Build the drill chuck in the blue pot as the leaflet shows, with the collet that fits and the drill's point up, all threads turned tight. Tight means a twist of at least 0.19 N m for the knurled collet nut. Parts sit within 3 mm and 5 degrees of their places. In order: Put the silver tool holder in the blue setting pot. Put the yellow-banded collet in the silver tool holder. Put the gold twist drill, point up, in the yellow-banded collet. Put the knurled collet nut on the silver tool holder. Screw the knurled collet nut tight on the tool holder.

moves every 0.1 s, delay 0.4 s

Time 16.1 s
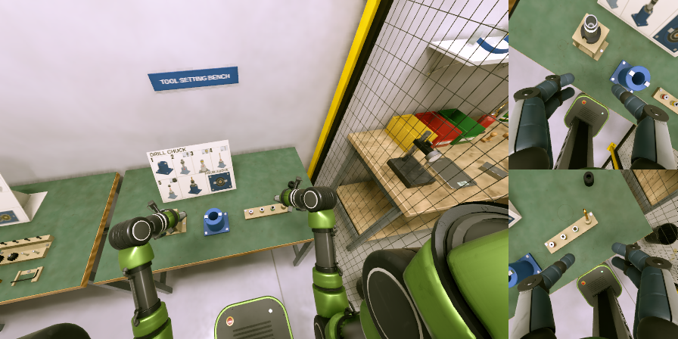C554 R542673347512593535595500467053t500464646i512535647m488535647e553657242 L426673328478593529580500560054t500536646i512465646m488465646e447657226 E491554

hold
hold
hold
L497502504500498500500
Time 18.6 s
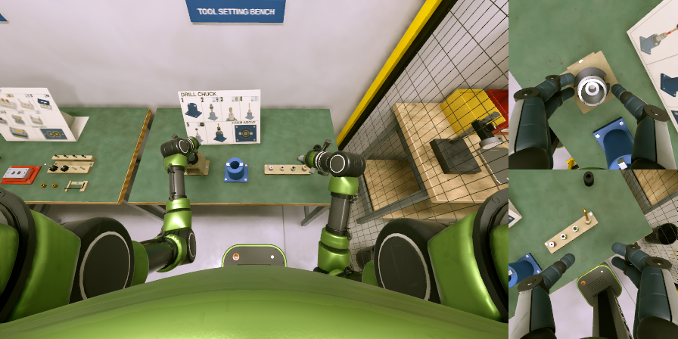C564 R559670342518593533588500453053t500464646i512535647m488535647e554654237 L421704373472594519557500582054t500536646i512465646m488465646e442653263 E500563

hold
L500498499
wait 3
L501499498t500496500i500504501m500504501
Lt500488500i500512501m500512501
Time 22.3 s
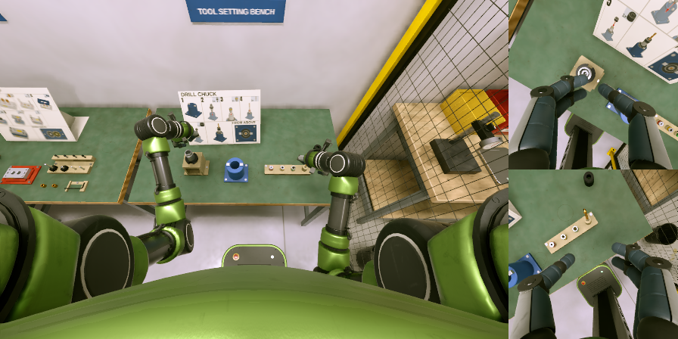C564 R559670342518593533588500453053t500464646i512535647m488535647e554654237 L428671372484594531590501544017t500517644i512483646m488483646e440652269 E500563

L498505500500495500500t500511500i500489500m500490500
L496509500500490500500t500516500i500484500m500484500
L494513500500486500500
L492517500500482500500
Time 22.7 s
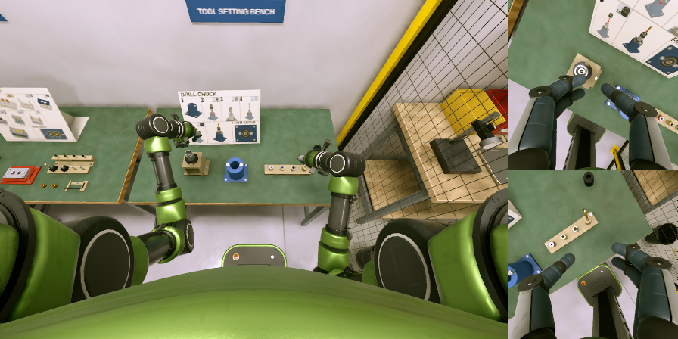C564 R559670342518593533588500453053t500464646i512535647m488535647e554654237 L430671371485594531591501541022t500520645i512482646m488481646e440652269 E500563

L491520501501480500500m500497500
L490522502501478500500
L490522502501477500500
L490523502501477500500
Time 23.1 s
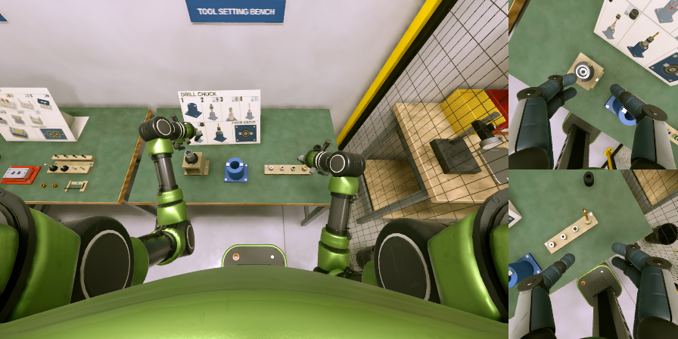C564 R559670342518593533588500453053t500464646i512535647m488535647e554654237 L428674372482594529586501551051t500535645i512467646m488467646e440652268 E500563

L490523502501478500500
L490526501500480500500
L492530501500483500500
L495534500500488500500
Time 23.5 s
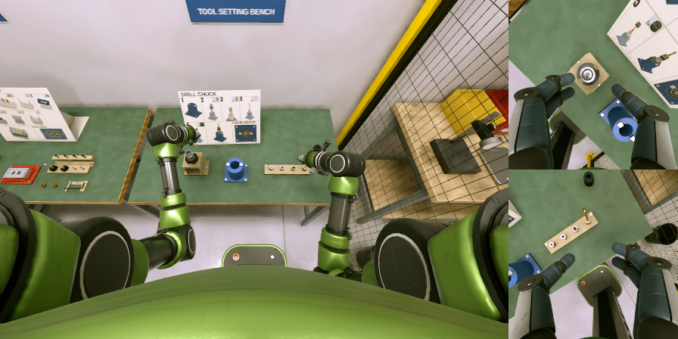C564 R559670342518593533588500453053t500464646i512535647m488535647e554654237 L425681372476594524571500571054t500536645i512465646m488465646e441653265 E500563

L497536500
L499532499501497500500
L500527499
L500522498
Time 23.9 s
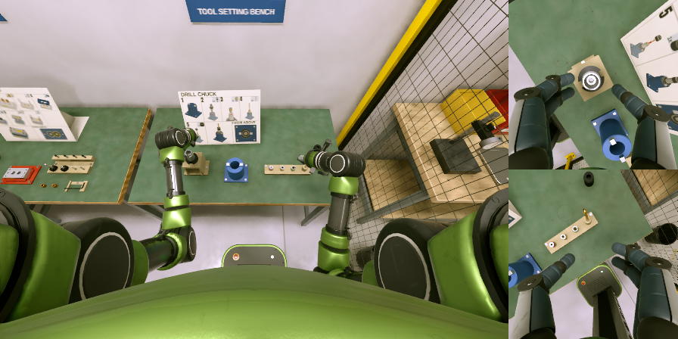C564 R559670342518593533588500453053t500464646i512535647m488535647e554654237 L422690373471594518553500584054t500536645i512465646m488465646e442653264 E500563

L500517499
L500511499
hold
hold
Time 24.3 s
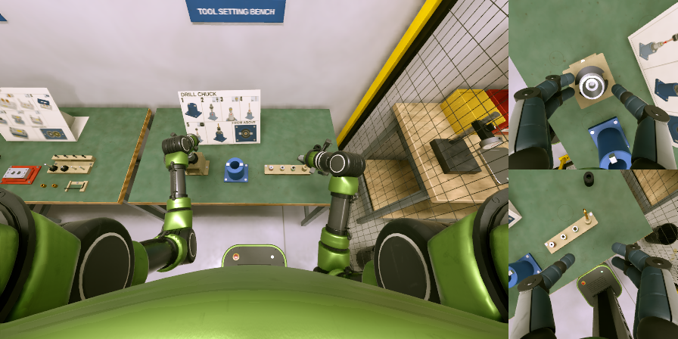C564 R559670342518593533588500453053t500464646i512535647m488535647e554654237 L421701373471594517550500587054t500536645i512465646m488465646e442653263 E500563

hold
hold
L499499499t500492500i500508500m500508500
L498499499t500488500i500512500m500512500
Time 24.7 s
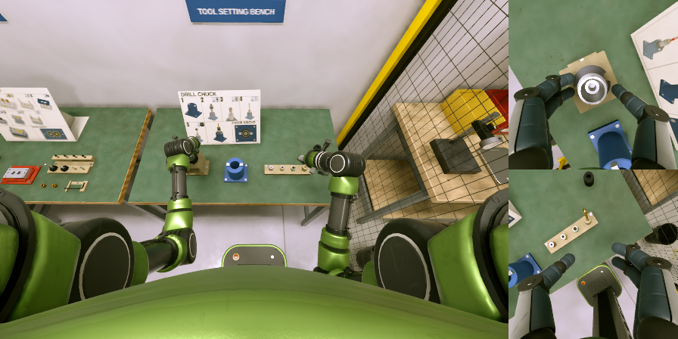C564 R559670342518593533588500453053t500464646i512535647m488535647e554654237 L421705373471594517550500587054t500536645i512465646m488465646e442653263 E500563

Lt500488500i500512500m500512500
Lt500488500i500512500m500512500
Lt500494498i500504499m500504499
L500500499500500501500t500486495i500510497m500510497
L500500499t500478490i500516494m500517494
Lt500476489i500517493m500518493
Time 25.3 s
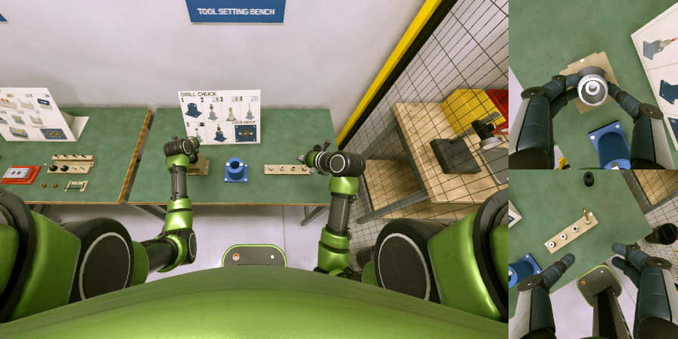C564 R559670342518593533588500453053t500464646i512535647m488535647e554654237 L421705373471594517550500587034t500526645i512475646m488475646e442653263 E500563

Lt500476490i500519493m500520493
hold
hold
hold
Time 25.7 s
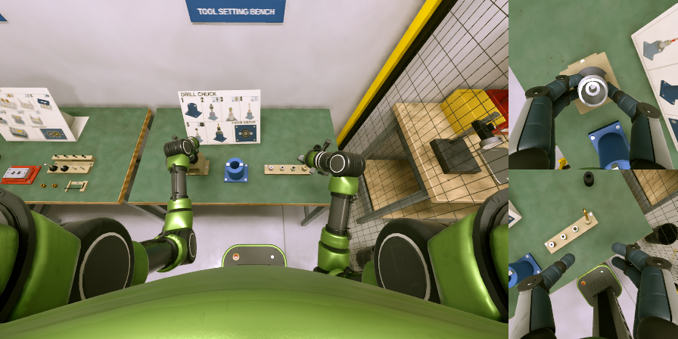C564 R559670342518593533588500453053t500464646i512535647m488535647e554654237 L421705373470594517550500587028t500523645i512478646m488477646e442653263 E500563

hold
L500498498
L500493498500501500500
L500487498500502500500
L500479499501505500500
L501470500501507500500
L501463499501512500500
L501454498500515500500
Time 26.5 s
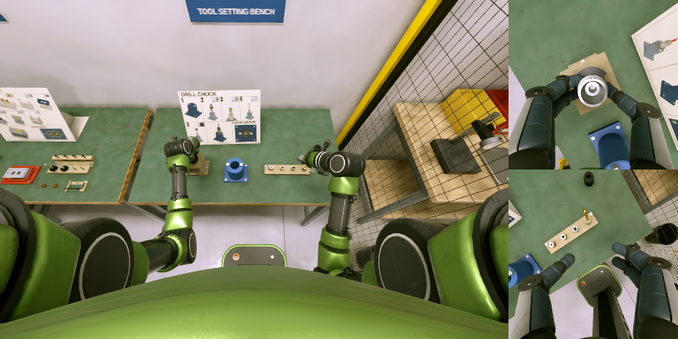C564 R559670342518593533588500453053t500464646i512535647m488535647e554654237 L421705373470594517550501587028t500522644i512478646m488477646e442653263 E500563

L501450498500518500500
L501448498500519500500
L501449498500520500500
L501450498500520500500
